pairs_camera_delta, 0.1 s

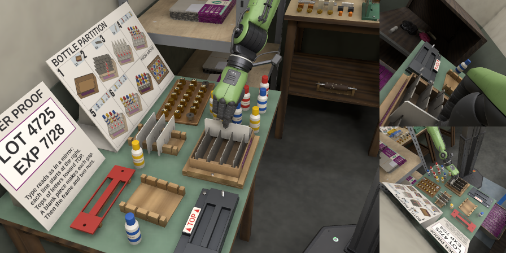R 96 -11 960, -11 81 57, -46 47 -75, 0, tips 15 42 124, 17 54 125, 7 45 63, -10 43 55. Base. Camera 688, -5 -78 -62

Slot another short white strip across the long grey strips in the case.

position x=+2 y=+18 z=+15 thumb thumb_x=+3 thumb_y=+11 thumb_z=-4 index index_x=+2 index_y=-11 index_z=-4 ring ring_x=+0 ring_y=-1 ring_z=+0 | base forward=+0 left=+0 turn_left=+0.0
